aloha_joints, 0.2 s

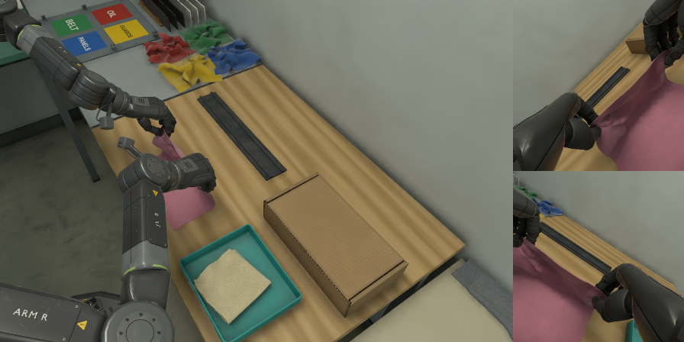R joints 62 39 -78 110 29 -62 73, 501 -65 108, 12 23 -97, 98 14 15, 0, tips 16 47 121, 21 57 125, 4 55 124, -13 52 122, -28 54 110. L joints 87 43 -108 113 30 -55 81, 502 120 108, 17 -4 -99, -96 24 -17, 0, tips 10 -49 120, 18 -54 125, 4 -57 126, -13 -48 122, -27 -51 109. Torso joints 368. Base. Camera 298 -649 841, 36 55 -76, 84 -54 0
[1.514, 0.756, -1.881, 1.968, 0.531, -0.952, 1.407, 0.00, 0.010, -0.049, 0.120, 0.018, -0.054, 0.125, 0.004, -0.057, 0.126, -0.013, -0.048, 0.122, -0.027, -0.051, 0.109, 1.077, 0.677, -1.353, 1.924, 0.513, -1.078, 1.278, 0.00, 0.016, 0.047, 0.121, 0.021, 0.057, 0.125, 0.004, 0.055, 0.124, -0.013, 0.052, 0.122, -0.028, 0.054, 0.110, 0.368, 0.000, 0.000, 0.000]

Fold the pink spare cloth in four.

[1.470, 0.782, -1.874, 2.025, 0.414, -0.982, 1.467, 0.00, 0.019, -0.070, 0.110, 0.020, -0.036, 0.117, 0.005, -0.046, 0.121, -0.013, -0.048, 0.122, -0.027, -0.051, 0.109, 1.026, 0.691, -1.354, 1.986, 0.386, -1.098, 1.346, 0.00, 0.017, 0.058, 0.116, 0.020, 0.045, 0.120, 0.004, 0.052, 0.123, -0.013, 0.052, 0.122, -0.028, 0.054, 0.110, 0.368, 0.000, 0.000, 0.000]
